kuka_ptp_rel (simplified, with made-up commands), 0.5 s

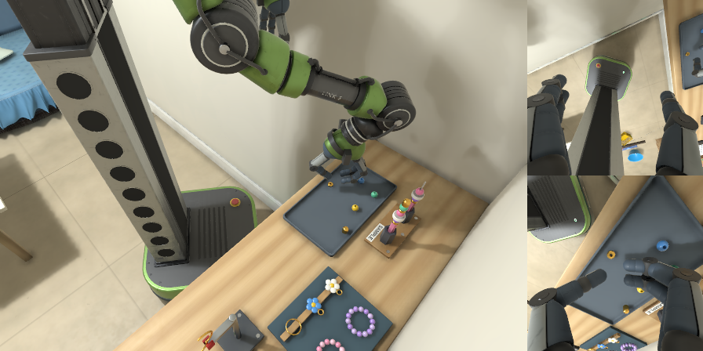R joints 5 13 55 2 -109 4, 427 -249 42, -3 0 -100, 99 -16 -3, 20, tips 0 -19 129, 12 18 131, -12 18 131. L joints -29 -19 125 30 -78 131, 319 24 255, 2 -2 -100, 18 -98 2, 126, tips 0 75 145, 12 -74 147, -12 -74 147. Torso joints 842. Base. Camera 203 -733 669, 6 64 -77, 99 -13 -3

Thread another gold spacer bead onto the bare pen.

R: PTP_REL {A1 -0.17, A2 1.09, A3 -2.37, A4 -0.52, A5 0.28, A6 -0.98}
R: GRIP(20.2)
